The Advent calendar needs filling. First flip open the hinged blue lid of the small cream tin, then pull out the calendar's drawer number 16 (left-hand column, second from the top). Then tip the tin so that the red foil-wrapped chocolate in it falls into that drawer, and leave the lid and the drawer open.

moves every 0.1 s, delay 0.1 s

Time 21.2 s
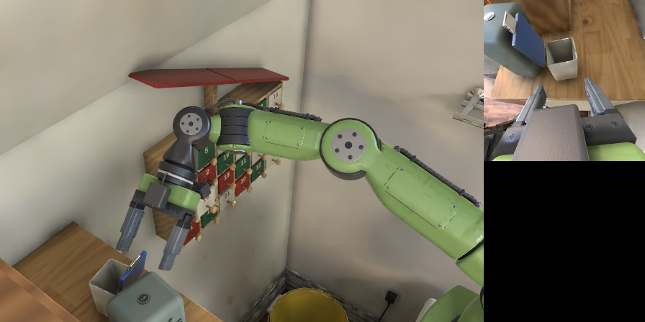C539 R461660381465564432411500546075e545620404

hold
hold
R502498500
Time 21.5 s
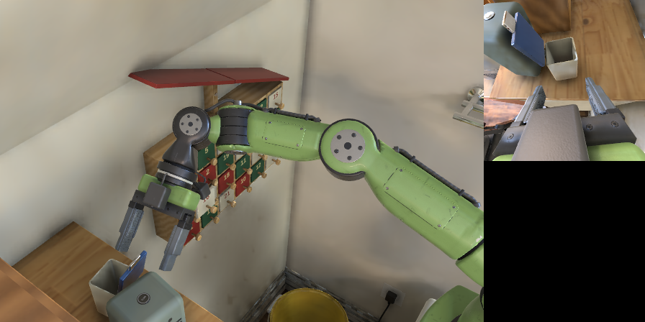C539 R461660381465564432411500546078e545620404

R501499499
R498502493
R493507486
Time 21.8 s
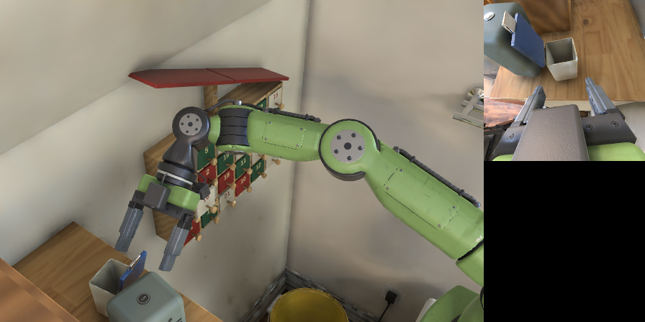C539 R461660380465564432411500546078e545620404

R489511479
R487513475
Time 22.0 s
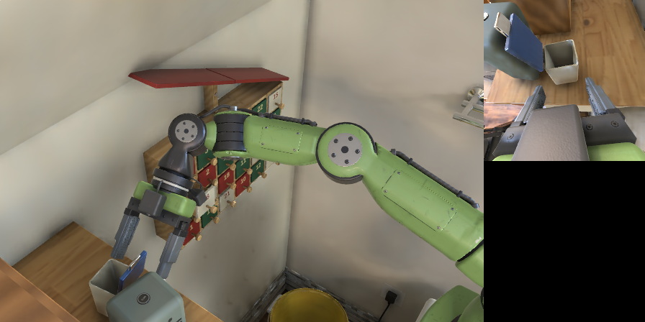C539 R458662377465564432411500546078e543621402

R488511476
R490507480
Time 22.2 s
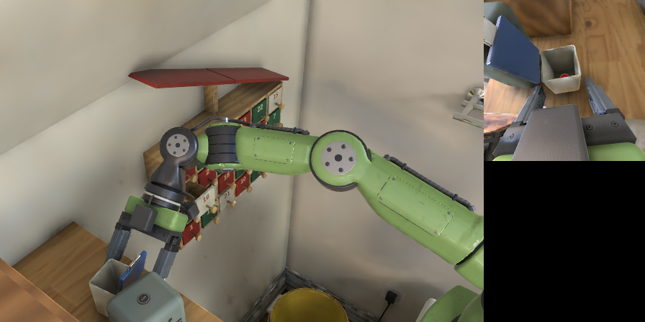C539 R455665371465564432411500546078e541622400

R493505485
R496503488
